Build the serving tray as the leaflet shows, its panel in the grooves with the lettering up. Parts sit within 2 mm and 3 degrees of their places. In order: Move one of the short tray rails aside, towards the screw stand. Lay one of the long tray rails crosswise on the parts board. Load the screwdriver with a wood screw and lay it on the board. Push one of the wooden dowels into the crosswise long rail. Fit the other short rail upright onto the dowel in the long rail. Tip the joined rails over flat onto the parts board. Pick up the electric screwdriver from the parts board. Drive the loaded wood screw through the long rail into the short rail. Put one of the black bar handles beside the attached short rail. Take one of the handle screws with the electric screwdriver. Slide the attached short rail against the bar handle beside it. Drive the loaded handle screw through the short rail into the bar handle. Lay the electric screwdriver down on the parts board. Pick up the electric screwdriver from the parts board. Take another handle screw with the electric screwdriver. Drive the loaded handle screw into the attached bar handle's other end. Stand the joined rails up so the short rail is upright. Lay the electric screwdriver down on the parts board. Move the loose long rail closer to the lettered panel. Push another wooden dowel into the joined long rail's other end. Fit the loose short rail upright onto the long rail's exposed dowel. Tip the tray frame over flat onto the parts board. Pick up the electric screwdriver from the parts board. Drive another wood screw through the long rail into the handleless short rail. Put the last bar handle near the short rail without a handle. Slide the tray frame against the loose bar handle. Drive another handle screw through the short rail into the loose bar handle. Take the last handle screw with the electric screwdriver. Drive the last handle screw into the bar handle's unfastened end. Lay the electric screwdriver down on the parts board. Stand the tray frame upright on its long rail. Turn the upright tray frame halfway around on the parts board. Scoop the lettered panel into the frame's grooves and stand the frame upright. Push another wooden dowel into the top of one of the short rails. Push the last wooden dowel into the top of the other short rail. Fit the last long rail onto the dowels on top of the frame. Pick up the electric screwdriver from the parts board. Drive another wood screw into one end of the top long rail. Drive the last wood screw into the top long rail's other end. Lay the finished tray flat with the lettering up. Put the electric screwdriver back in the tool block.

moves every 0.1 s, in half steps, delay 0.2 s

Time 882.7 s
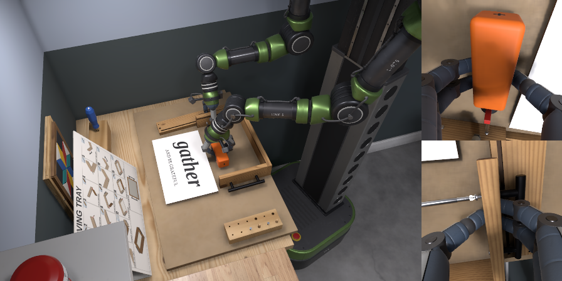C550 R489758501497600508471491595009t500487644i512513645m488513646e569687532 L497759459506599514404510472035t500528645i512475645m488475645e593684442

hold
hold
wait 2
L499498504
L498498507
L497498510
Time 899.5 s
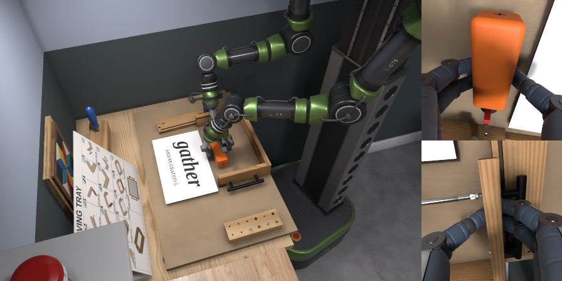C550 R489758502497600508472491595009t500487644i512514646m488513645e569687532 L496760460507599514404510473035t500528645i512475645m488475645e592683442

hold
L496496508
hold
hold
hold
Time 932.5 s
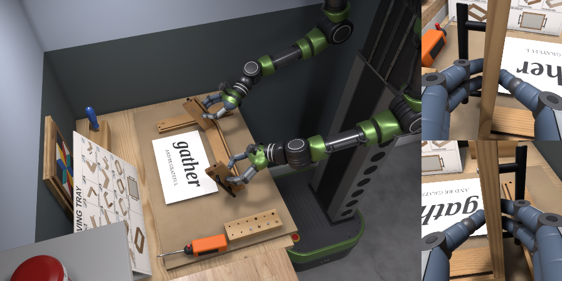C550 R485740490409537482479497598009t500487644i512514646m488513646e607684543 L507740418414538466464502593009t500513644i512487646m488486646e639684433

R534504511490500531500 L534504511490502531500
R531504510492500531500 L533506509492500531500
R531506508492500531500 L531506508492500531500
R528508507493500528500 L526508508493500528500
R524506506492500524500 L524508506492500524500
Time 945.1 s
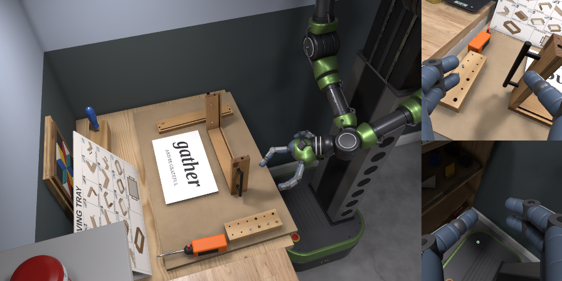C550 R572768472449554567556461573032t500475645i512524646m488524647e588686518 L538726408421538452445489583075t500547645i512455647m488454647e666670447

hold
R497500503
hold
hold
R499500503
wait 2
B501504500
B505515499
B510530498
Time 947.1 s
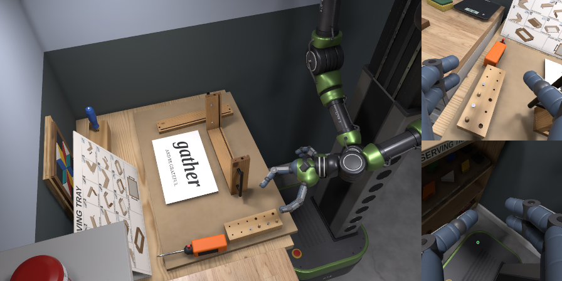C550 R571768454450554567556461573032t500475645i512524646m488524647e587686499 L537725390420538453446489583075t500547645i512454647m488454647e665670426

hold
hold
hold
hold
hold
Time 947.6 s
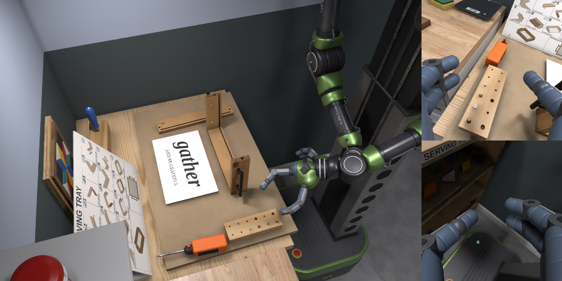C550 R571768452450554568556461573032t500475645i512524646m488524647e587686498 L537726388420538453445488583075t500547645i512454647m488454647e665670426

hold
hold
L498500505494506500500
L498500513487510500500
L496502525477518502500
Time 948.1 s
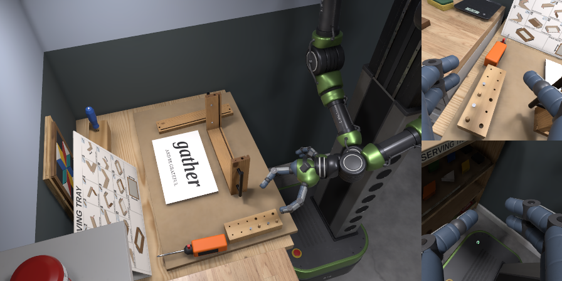C550 R571768452450554568556461573032t500475645i512524646m488524647e587686498 L537726388420538453446489583075t500547645i512454647m488454647e665670426

L496502531471524502500
L494504536467528501500
L494504536465530502500
L494504536463532503500
L494502536463532505500
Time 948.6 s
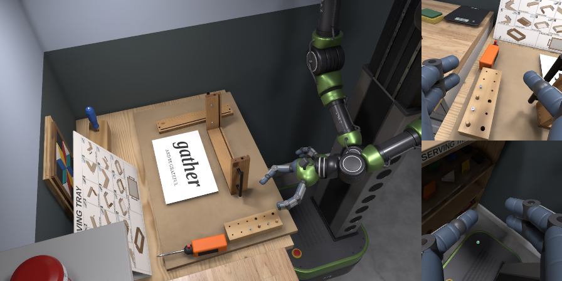C550 R571768453450554568556461573032t500475645i512524646m488524647e587686498 L536726394414529459458504591075t500547645i512454647m488454647e664671426

L494502538463532505500
L494502538464532506500
L494502538464532506500
L496502536463530509500
L496502536463530509500
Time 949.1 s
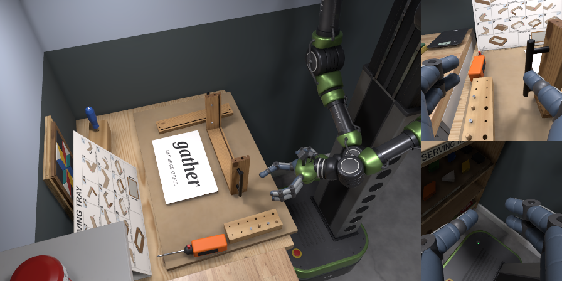C550 R571768453450554568556461573032t500475645i512524646m488524647e587686498 L535727402404516475480530593075t500547645i512454647m488454647e662672427

L496500536463530509500
L496500536463530509500
L496500536463530509500
L496500537463530509500
L498498537464530511500
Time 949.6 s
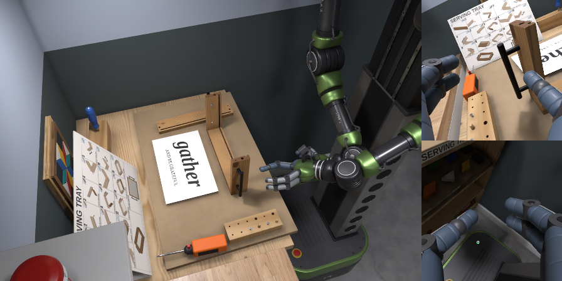C550 R571768452450554568556461573032t500475645i512524646m488524647e587686498 L534727409400505493497553585075t500547645i512454647m488454647e660673427

L498498537464530511500
L498498535464530511500
L497498533462528512500
L497498533462528512500
L497498533462528512500
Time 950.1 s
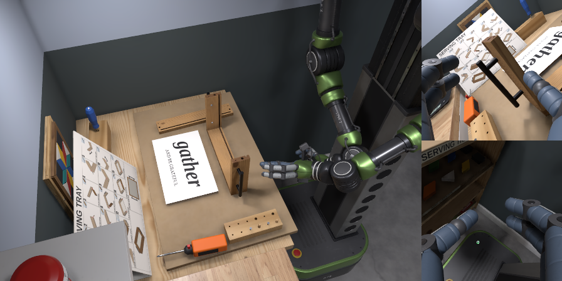C550 R571768452450554568556461573032t500475645i512524646m488524647e587686498 L533726416401499512507572569075t500547645i512454647m488454647e658674426

L498498535462528512500
L499496534462528512500
L499496534461528510500
L499496532461528510500
L497496533461528510500
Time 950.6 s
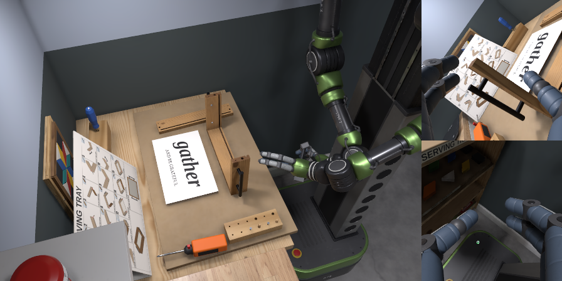C550 R571768452450554568556461573032t500475645i512524646m488524647e587686498 L533726424405496532512588545075t500547645i512454647m488454647e657675423

L496496531462528512500
L496496531461528510500
L496496529463528509500
L498498530463528509500
L498498530461528510500
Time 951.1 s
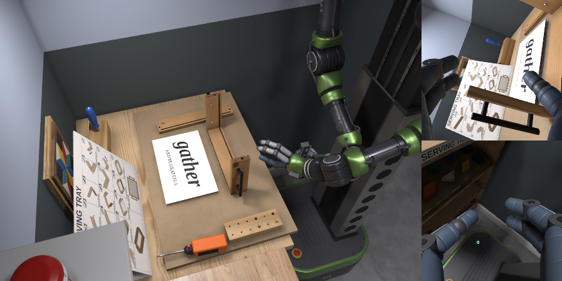C550 R571768452450554568556461573032t500475645i512524646m488524647e587686498 L532725430414501550511598516075t500547645i512454647m488454647e657676418

L496496531461528510500
L496496531460528508500
L495496527464526506500
L497498520474520505500
hold
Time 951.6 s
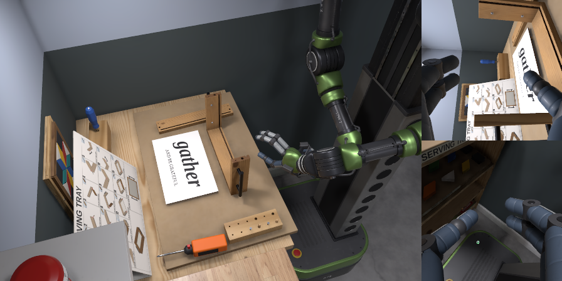C550 R571768452450554568556461573032t500475645i512524646m488524647e587686498 L532725437426514566505599485075t500547645i512454647m488454647e655678413

hold
hold
hold
hold
L499500509488508502500
L495500517476518504500
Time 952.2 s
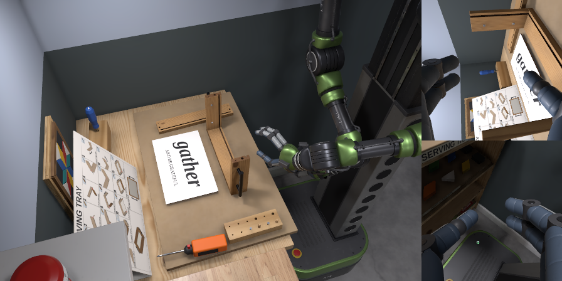C550 R571768452450554568556461573032t500475645i512524646m488524647e587686498 L532725439429517569503598479075t500547645i512454647m488454647e654678412

L494500524466526506500
L492500526462530505500
L493500528462530505500
L491500529462530505500
L490500527462530505500
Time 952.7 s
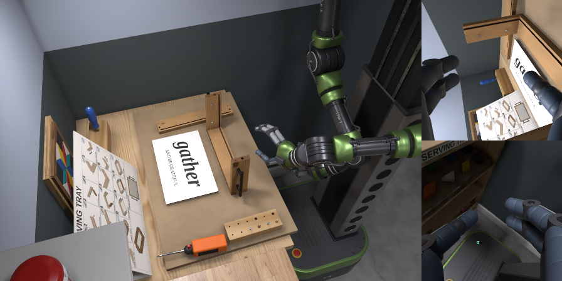C550 R571768452450554568556461573032t500475645i512524646m488524647e587686498 L531725443440530574494591459075t500547645i512454647m488454647e650680408

L490502525462530505500
L487504524462532505500
L487506524463532505500
L485506522463532503500
L487506522465532502500
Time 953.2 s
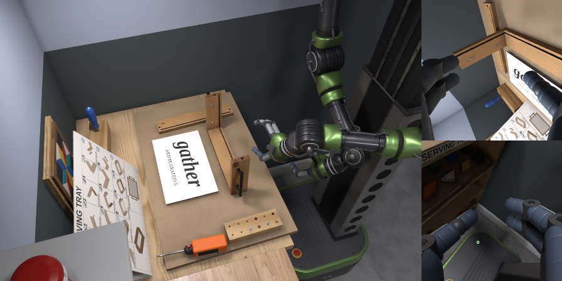C550 R571768452450554568556461573032t500475645i512524646m488524647e587686498 L529726447454547576481578440075t500547645i512454647m488454647e642683404

L487508522463532503500
L485508522463532503500
L482510521465532502500
L481512517465534502500
L480514516467534501500
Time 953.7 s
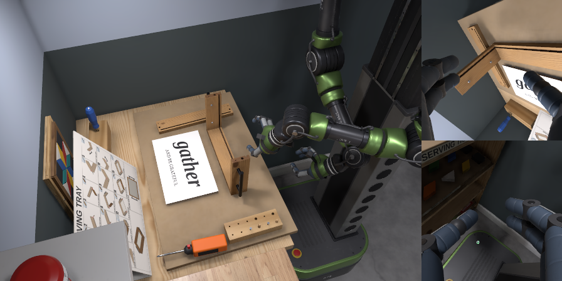C550 R570768452450554568556461573032t500475645i512524646m488524647e587686498 L526728451470565570465560428075t500547645i512454647m488454647e631686403

L478516516467534501500
L476516517467534501500
L476516515467536501500
L475518513467536501500
L474520511467536503500
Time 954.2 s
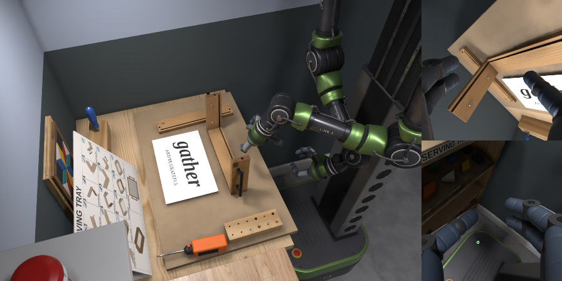C550 R570768452450554568556461573032t500475645i512524646m488524647e587686498 L522732454486582556444540427075t500547645i512454647m488454647e619687406

L472524510467536503500
L471526508467536503500
L469528509467536503500
L469528507469536503500
L467530508470538504500
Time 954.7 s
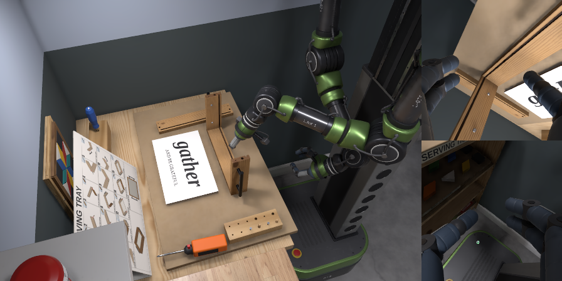C550 R570768453450554568556461573032t500475645i512524646m488524647e587686498 L517737456496592539428525436075t500547645i512454647m488454647e609687410

L465530504470538504500
L465532504468538505500
L465534502469536507500
L467534501470534506500
L467532501475532507500
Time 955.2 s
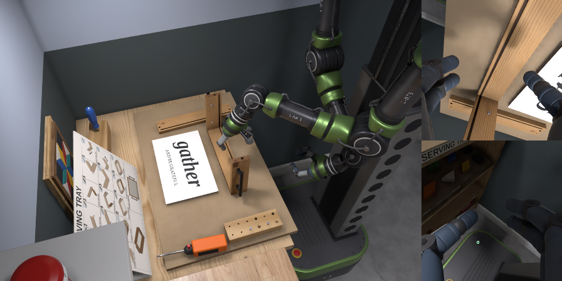C550 R570768453450554568556461573032t500475645i512524646m488524647e587686498 L509744456502598518412510454075t500547645i512454647m488454647e600686415

L473524503479526506500
L482518502482520504500
L490510501
hold
hold
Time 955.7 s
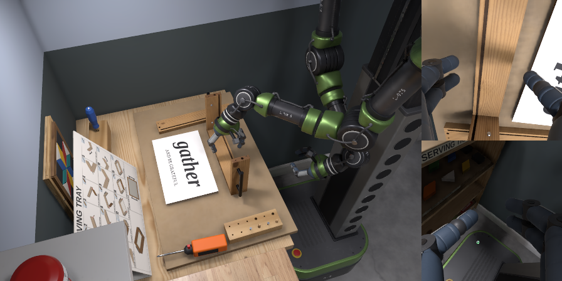C550 R570768453450554568556461573032t500475645i512524646m488524647e587686498 L503750456500600500404501472075t500547645i512454647m488454647e595685419

hold
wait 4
L504500501
hold
hold
hold
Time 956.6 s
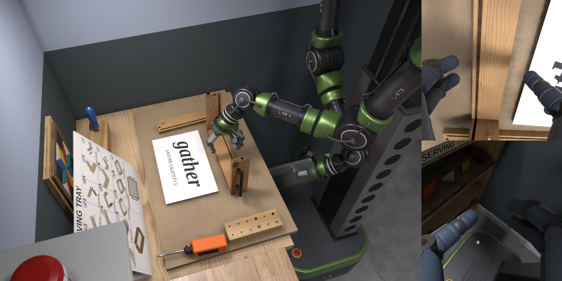C550 R570768453450554568556461573032t500475645i512524646m488524647e587686498 L503750456500600500404500472075t500547645i512454647m488454647e595685419

L501516502500502500500
L501536502t500493500i500505500m500505500
L501554502t500498500i500502500m500502500
L501560502t500490499i500508499m500508499
L501554502t500501500i500499500m500499500
L503544501t500502500i500499500m500499500
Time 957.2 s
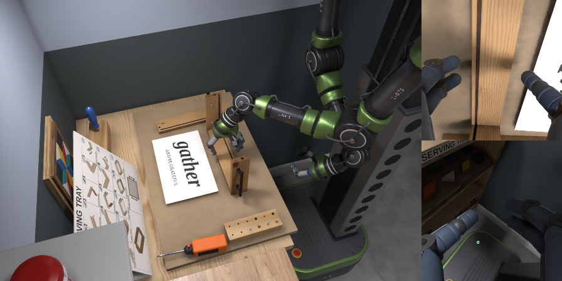C550 R570768453450554568556461573032t500475645i512524646m488524647e587686498 L503756456501600500404500473069t500543645i512457647m488457647e593685419

L503528501
hold
hold
hold
hold
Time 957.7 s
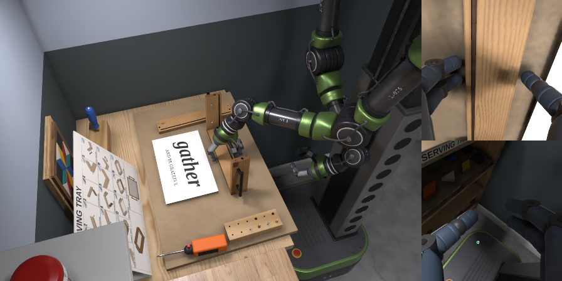C550 R570768453450554568556461573032t500475645i512524646m488524647e587686498 L503764456500600500404500473070t500544645i512457647m488457647e592684420

Lt500491500i500508500m500508500
Lt500488500i500512500m500512500
Lt500489500m500512500
Lt500491498i500507499m500507499
Lt500476493i500518496m500517496
Lt500462486i500529492m500528492
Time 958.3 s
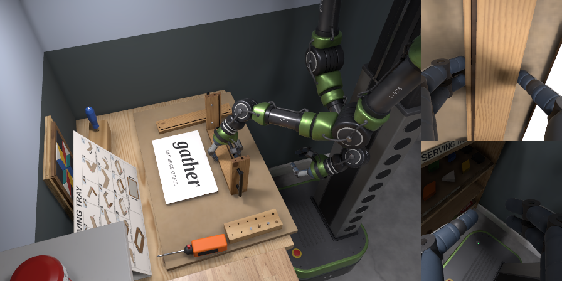C550 R570768453450554568556461573032t500475645i512524646m488524647e587686498 L503764456500600500404500473056t500537646i512464647m488464647e592684420

Lt500461484i500531491m500530491
Lt500460483i500533490m500533490
hold
hold
L503490501499496503500
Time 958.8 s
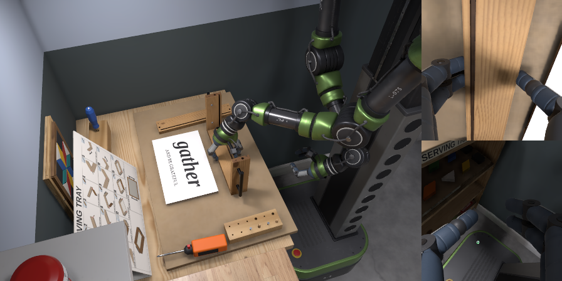C550 R570768453450554568556461573032t500475645i512524646m488524647e587686498 L503764456501600500404501473053t500535644i512465646m488465646e592684420

L503482501499492503500
L503478501501482502500
L501476502501472502500
L500480500500462500500
L500476500500456500500
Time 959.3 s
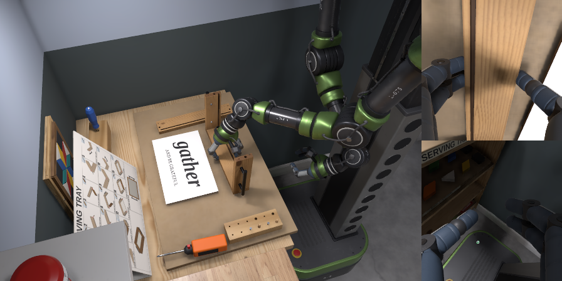C550 R570768453450554568556461573032t500475645i512524646m488524647e587686498 L503762456500600500406500465053t500535644i512464647m488465646e592684420

L501480502500452500500
L501484502500452500500
L501492502498452501500
L502494499498452501500
L501494502500452500500
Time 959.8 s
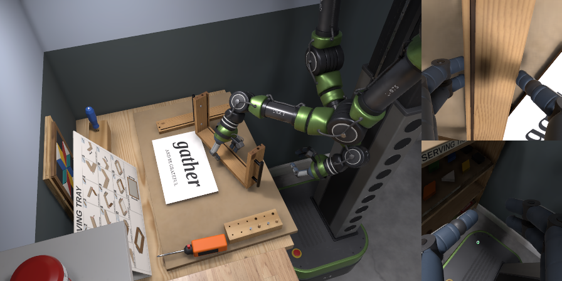C550 R570768453450554568556461573032t500475645i512524646m488524647e587686498 L503760456500600500425500434053t500535644i512464647m488465646e588683423

L502494499500452500500
L501494502500452500500
L503494501499452498500
L503494501499452498500
L502494499500452500500
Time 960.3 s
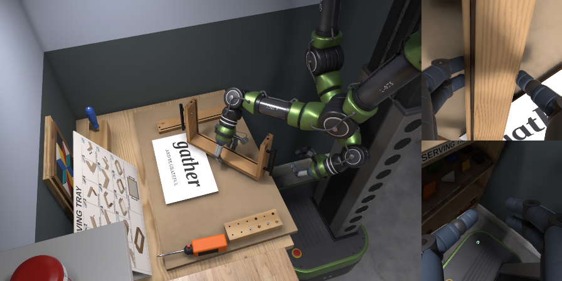C550 R570768453450554568556461573032t500475645i512524646m488524647e587686498 L503760456500600500449500414053t500535644i512464647m488465646e583680427

L502494499498452501500
L502496499498454501500
L503494501500454500500
L503496501500452500500
L503494501500452500500
